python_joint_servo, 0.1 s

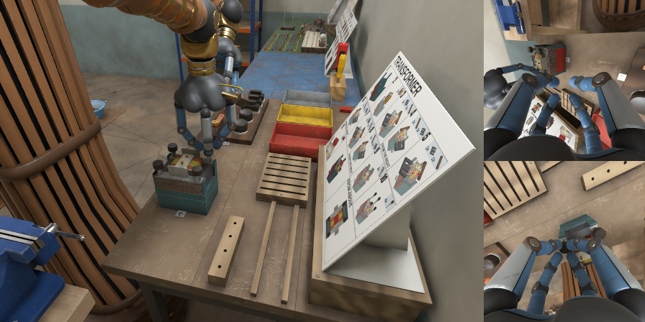R joints 27 92 -112 121 80 -70 -111, 509 -22 164, 0 -1 -100, -89 -45 0, 20, tips 0 -20 179, 20 0 179, 1 19 178, -19 0 178. L joints 89 71 -112 134 92 -54 -2, 442 173 205, 6 -70 -71, -75 44 -50, 35, tips 0 28 179, 27 0 179, 0 -28 179, -28 0 178. Torso joints 468. Base. Camera 788 -573 542, -27 77 -58, 95 32 0
right.servo_j([0.470, 1.606, -1.955, 2.105, 1.393, -1.229, -1.944])
right.gripper.move(0.020)
right.move_thumb(0.000, -0.020, 0.179)
right.move_index(0.020, 0.000, 0.179)
right.move_middle(0.001, 0.019, 0.178)
right.move_ring(-0.019, 0.000, 0.178)
left.servo_j([1.555, 1.244, -1.950, 2.347, 1.613, -0.940, -0.026])
left.gripper.move(0.035)
left.move_thumb(0.000, 0.028, 0.179)
left.move_index(0.027, 0.000, 0.179)
left.move_middle(0.000, -0.028, 0.179)
left.move_ring(-0.028, 0.000, 0.178)
torso.move(0.468)
base.move(0.000, 0.000, 0.000)

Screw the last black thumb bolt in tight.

right.servo_j([0.465, 1.628, -1.970, 2.107, 1.407, -1.200, -2.348])
right.move_middle(0.001, 0.020, 0.179)
right.move_ring(-0.019, 0.001, 0.178)
left.servo_j([1.554, 1.246, -1.947, 2.349, 1.615, -0.941, -0.025])
left.gripper.move(0.036)
left.move_thumb(0.000, 0.027, 0.179)
left.move_index(0.028, 0.000, 0.179)
left.move_ring(-0.027, 0.000, 0.179)
torso.move(0.466)
